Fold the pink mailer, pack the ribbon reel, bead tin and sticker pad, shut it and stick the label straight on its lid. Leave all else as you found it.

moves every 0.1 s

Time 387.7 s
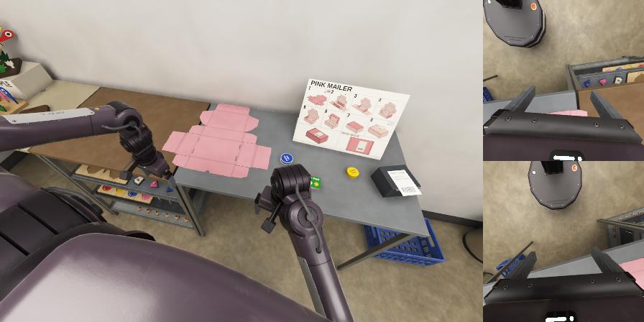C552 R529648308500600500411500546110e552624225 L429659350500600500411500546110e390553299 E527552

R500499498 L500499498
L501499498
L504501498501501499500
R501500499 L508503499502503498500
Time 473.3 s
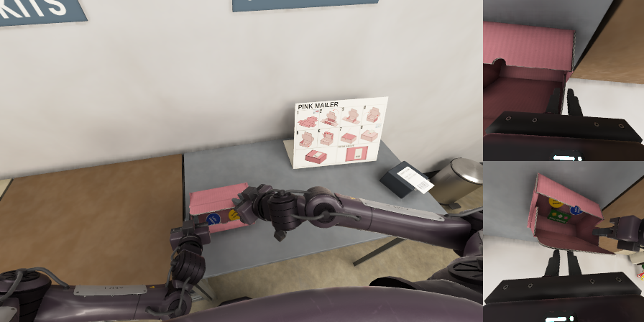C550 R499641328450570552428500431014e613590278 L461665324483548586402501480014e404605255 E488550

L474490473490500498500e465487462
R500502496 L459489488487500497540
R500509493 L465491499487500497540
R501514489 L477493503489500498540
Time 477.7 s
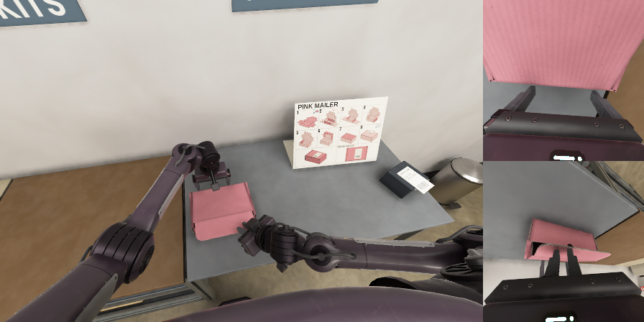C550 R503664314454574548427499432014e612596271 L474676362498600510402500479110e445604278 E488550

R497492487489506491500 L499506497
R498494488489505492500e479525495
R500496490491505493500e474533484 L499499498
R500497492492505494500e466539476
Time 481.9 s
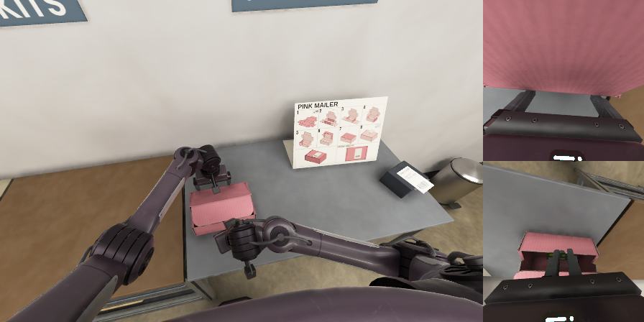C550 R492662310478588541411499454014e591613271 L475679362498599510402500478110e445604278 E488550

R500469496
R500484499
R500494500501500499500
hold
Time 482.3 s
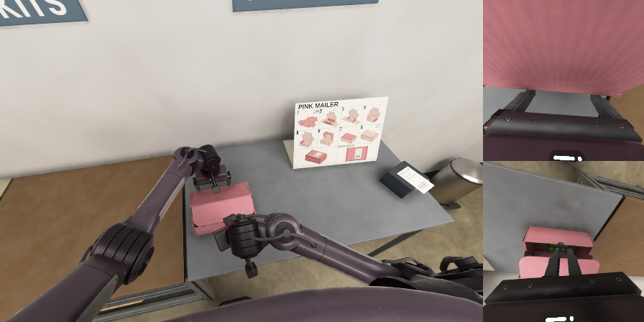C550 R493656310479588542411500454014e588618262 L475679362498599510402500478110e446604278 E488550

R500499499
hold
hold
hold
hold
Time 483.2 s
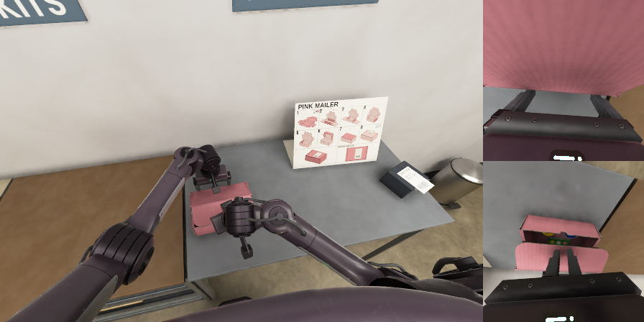C550 R490655321479588541411500454014e580622260 L475679362498599510402500478110e446604278 E488550

R496508516e494498513
R498511509e502495516
R499513507e505494516
R499514507e504495514
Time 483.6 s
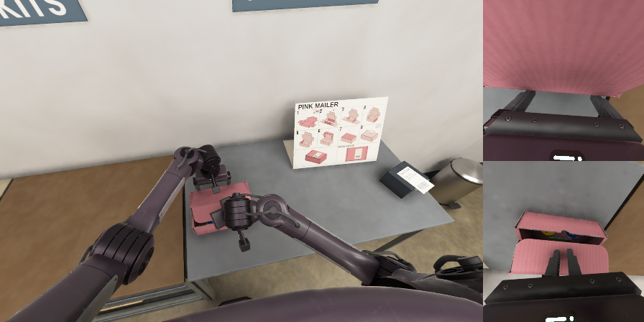C550 R489660325479588542411500454014e580620265 L475679362498599510402500478110e445604278 E488550

R499512503e504495511
R500512498e506495509
R500511495e507495508
R501511495e507495507
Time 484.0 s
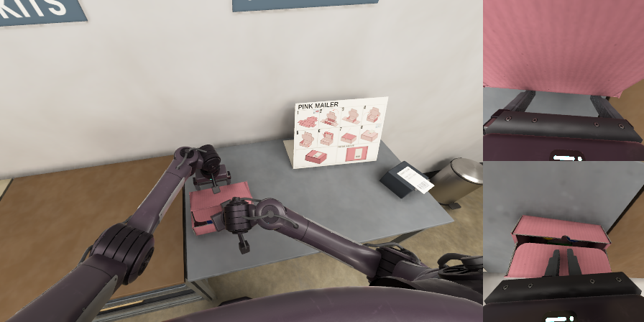C550 R489665325479588542411501454014e583618269 L475679362498599510402500478110e445604278 E488550

R501511495e506495506
R501511494e505496506
R500511495e504496506
R501510493e504496504
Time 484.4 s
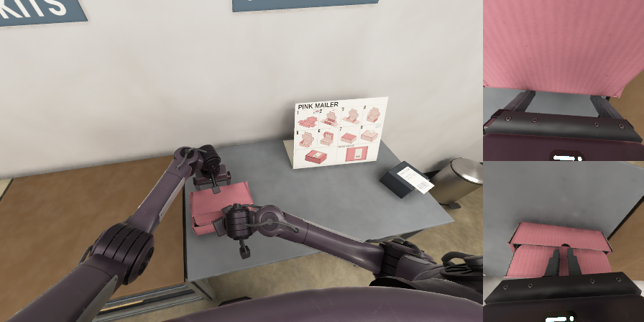C550 R490670323479588542411500454014e586616272 L475679362498599510402500478110e445604277 E488550

R504500481e509496499
R506491471e513496496
R504491477e509497496
Re502500498
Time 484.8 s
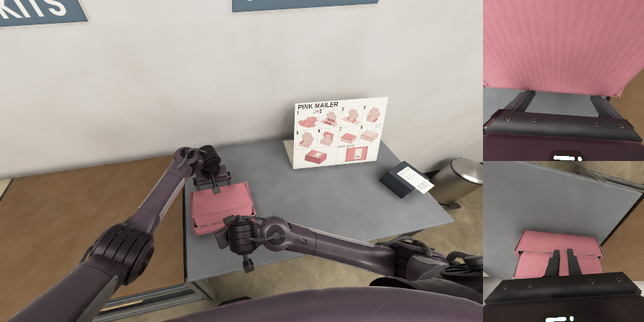C550 R492668314479588542411500454014e590614272 L475679362498599510402500478110e445604278 E488550

hold
R499500500
hold
hold
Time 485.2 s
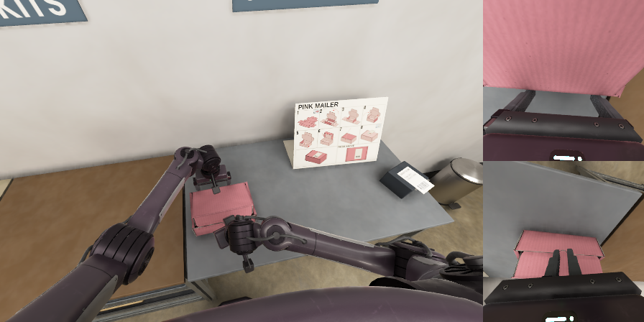C550 R492668314479588542411500454014e590614271 L475680362498599510402500478110e446604277 E488550

hold
hold
R500500498
R500500497
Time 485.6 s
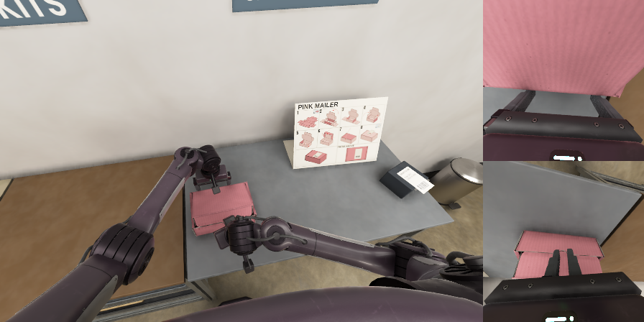C550 R492669314479588542411500454014e591614271 L475680362498599510402500478110e445604277 E488550

R499499498
hold
hold
hold
R520497510500499500518 L499480500502500500500
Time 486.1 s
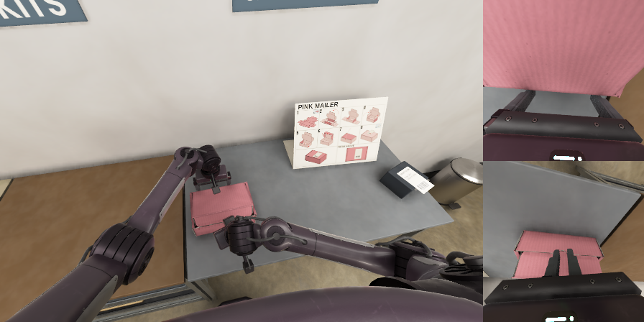C550 R492668314479588542411500454014e591614271 L475679362498599510402500478110e445604277 E488550

R541494522e523495479 L500462499504500501460
R550493525500500500500e525492480 L503463486506500501460
R549492525e521490485 L507473470507500502460
R548493525e521486492 L508479460508500502500
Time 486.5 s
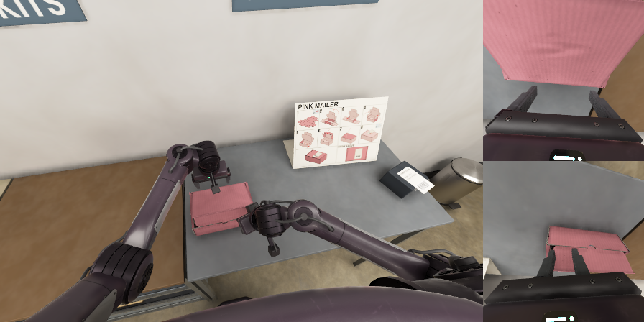C550 R511666324478588541411500454032e601610263 L476665356496598519402500479096e444612268 E488550

R545493525501499499500 L508483456508500502460
R541494523503498499500 L507490457507500502460
R537495520505497498500 L507497461505500502470
R531498515507495496500 L506512471503500501500
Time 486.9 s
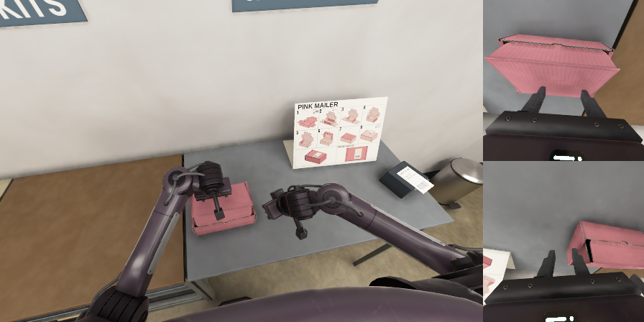C550 R530663335478587544413503451032e612600262 L479661339493595529402500479070e443622251 E488550

R526499512509493495500 L504527483
R521500508511491495500 L500530491e473494507
R517501506513489494500 L498526494e480493509
R515502503513488493500 L499520496
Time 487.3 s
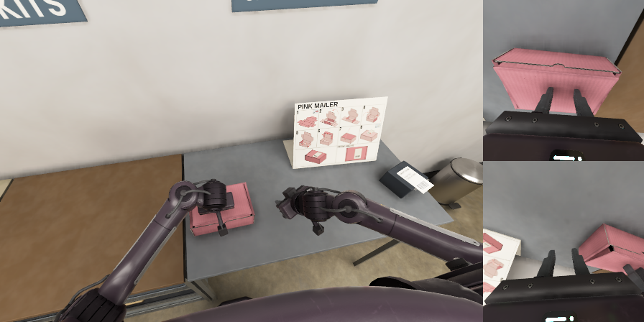C550 R540664339478581555421518441032e620589260 L481671334493595531402500478040e431620251 E488550

R515502503514488493500 L499515497
R515502503514489493500 L499509498
R515502503514489493500 L498503498
R514501504514488494500 L495489501500503500500
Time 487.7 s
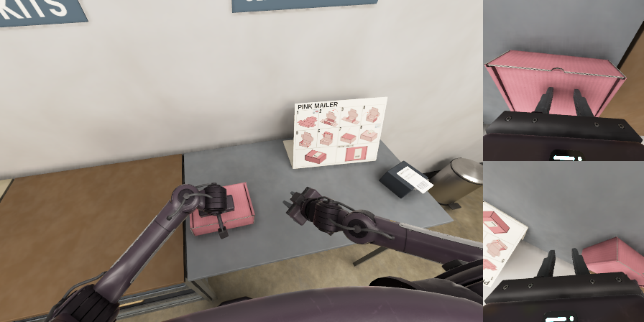C550 R546665341476572565433536435032e624582259 L481674334493595531402500478040e429619253 E488550

R514502503514488494500 L490473504501507500500
R513501502514489493500 L484469507504512500500
R514500501514489493500 L478477507506516500500
R513501501514488493500 L477481508506517500500
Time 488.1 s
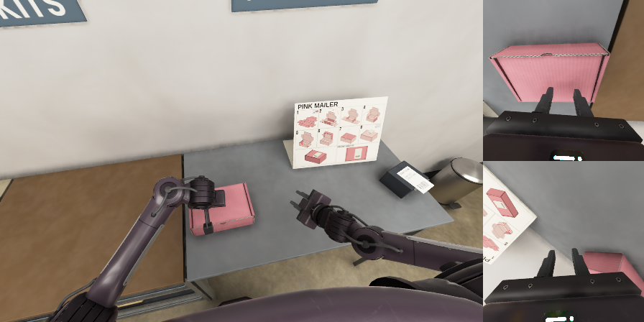C550 R553666342469559575452558434032e625579257 L474664337499593536400501495040e427620249 E488550

R513502502514488493500 L480484507505515501500e477491504
R513502502514489494500 L488490504503509501500
R514502502514489494500
R514502501514488494500
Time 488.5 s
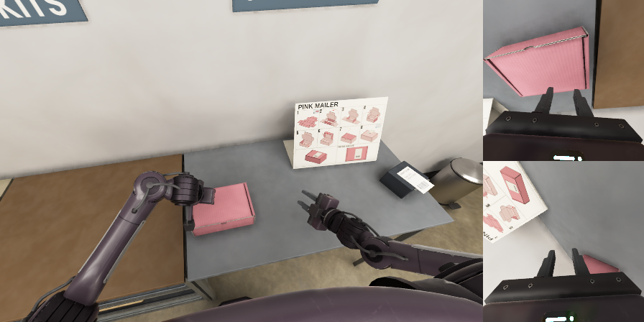C550 R560667344461546580470575441032e626579256 L469659339504591541401500510040e421618250 E488550

R514501501514488493500
R513501501514489493500
R512502501514489494500
R512502501513488494500
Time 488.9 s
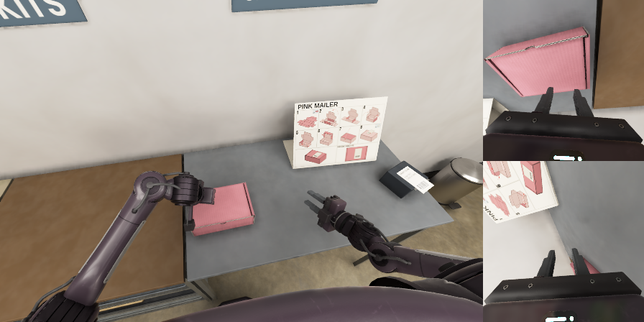C550 R565668345451534580488589455032e625581255 L469659339504591541400500510040e421618250 E488550

R513501501513488493500
R514502500514489493500
R513502499514489494500
R510501499511491495500
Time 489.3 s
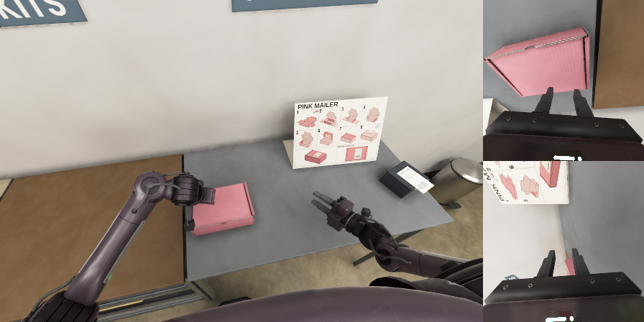C550 R572669345439523576504596473032e623585255 L469660339504591540400499510040e421618250 E488550

R507500500508493496500
R503500500504496497500
hold
R500499498500500500500
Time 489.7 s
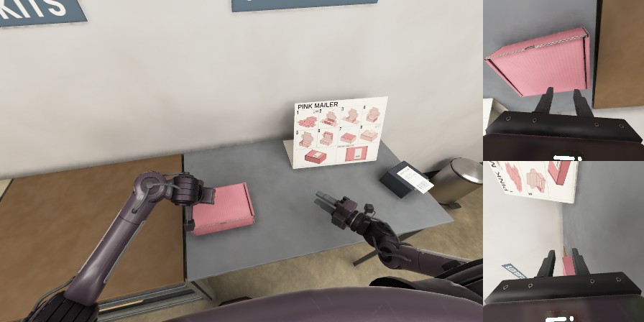C550 R574670345435521573509598481032e622587256 L469659339504591541400500510040e421618250 E488550

hold
R499499499
hold
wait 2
L499500500
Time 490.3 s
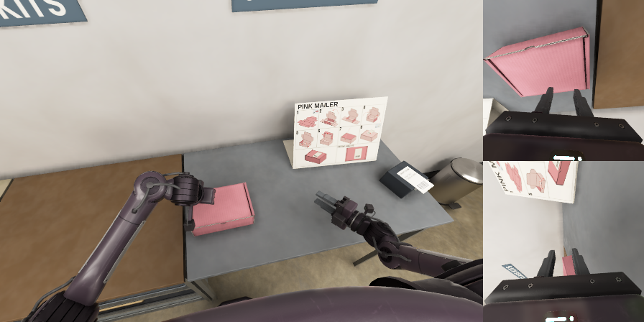C550 R574670345435520573509598481032e622587256 L469660339504591541400500510040e421618250 E488550

hold
R499499499
hold
hold
B500499500
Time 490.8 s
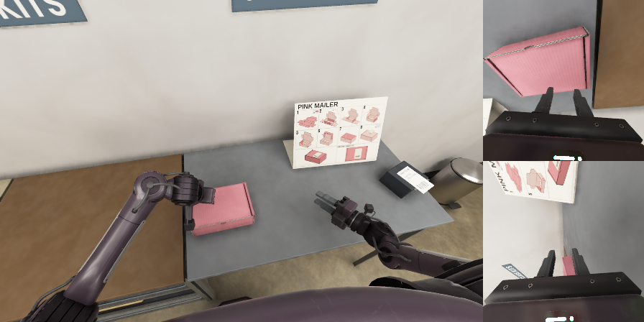C550 R574670345435520573509598481032e622587256 L469660339504591541400500510040e421618250 E488550

B498495500
L499499499 B497489501
B495482502
L502499499 B493476502
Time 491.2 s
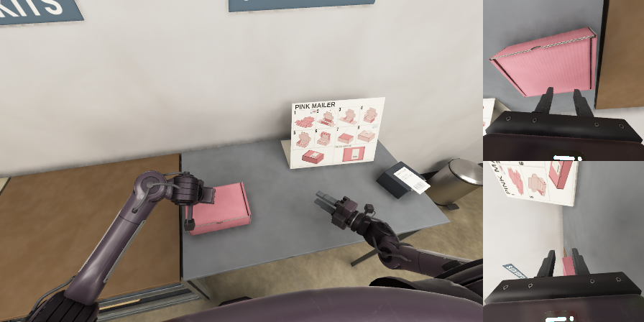C550 R574669345435521574509598481032e622587256 L470660339504591541400500510040e421618250 E488550

L502499499500500500500 B491471502
R501499499 L501499499 B490466502
B489462503
B488457504
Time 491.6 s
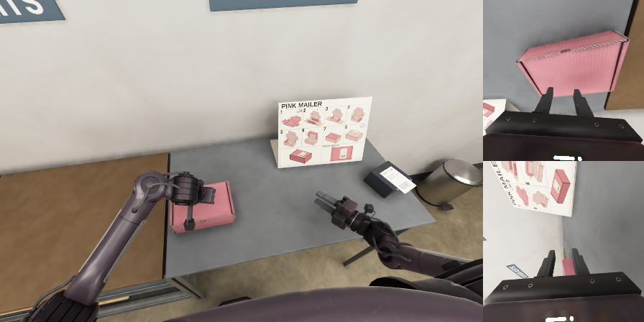C550 R574669346435520573509598481032e622587256 L469660339504591540400500510040e421618250 E488550

B487454504
B485450504
B484447504
L500499498 B484444504
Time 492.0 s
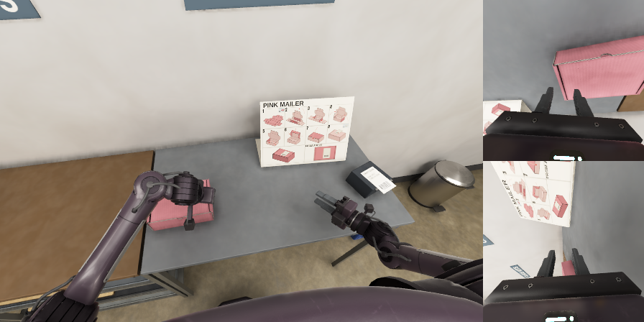C550 R574669346435520573509598481032e619587256 L469660339504591540400500510040e418618251 E488550

B484443504
B483442505
B483441505
B483441505
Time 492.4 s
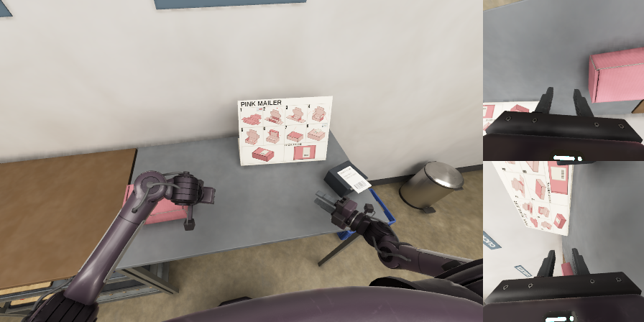C550 R574669346435520573509598481032e618587256 L469660339504591540400500510040e417618251 E488550

B483441504
B483442504
B484444504
B485447505
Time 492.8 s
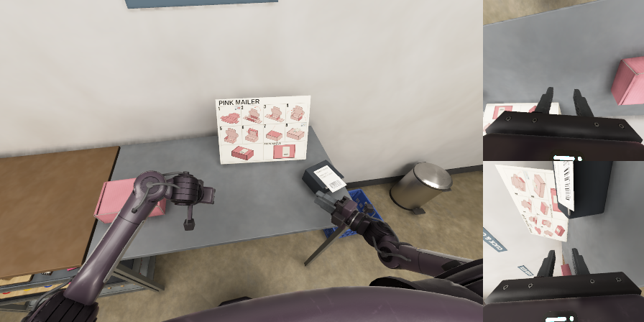C550 R573670346435520573509598481032e618587256 L469660339504591541400500510040e417618251 E488550

B485450504
B486453504
B488457503
B489461503
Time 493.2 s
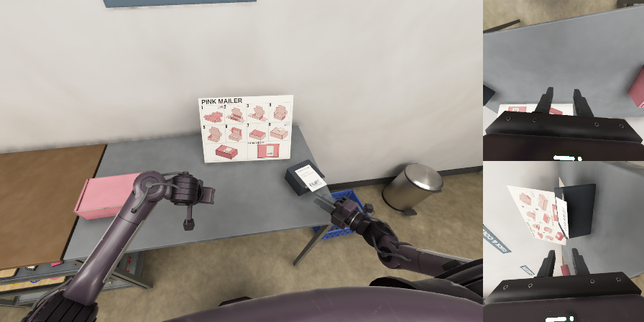C550 R573669346435520573509598481032e619587256 L468660339504591541400500510040e418618251 E488550

B490466503
B491471503
B493476502
B495482501
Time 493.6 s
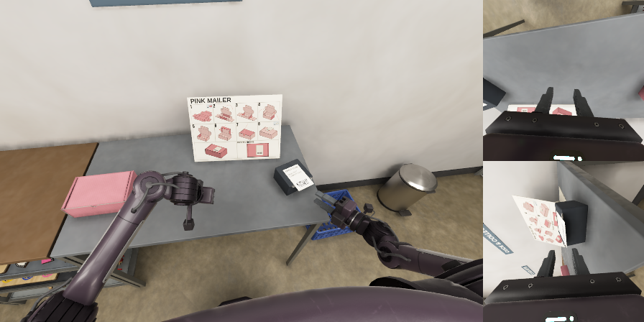C550 R573669346435520573509598481032e620587256 L468660339504591541400500510040e418618250 E488550

B497488501
B498494501
hold
hold
